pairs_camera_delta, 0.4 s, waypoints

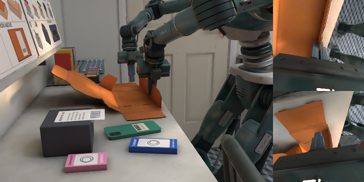R -19 -52 1223, 8 100 -2, 98 -7 18, 0. L 54 0 1042, -5 82 57, 98 -7 19, 3. Base. Camera 302, -3 -97 -26

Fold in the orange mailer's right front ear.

R: position x=+51 y=-9 z=+26 rotation rx=+1.7 ry=-0.2 rz=+0.2 grip=+1 | L: position x=+0 y=+4 z=+1 rotation rx=-0.2 ry=+0.0 rz=-0.5 grip=-3 | base forward=+0 left=+0 turn_left=+0.0
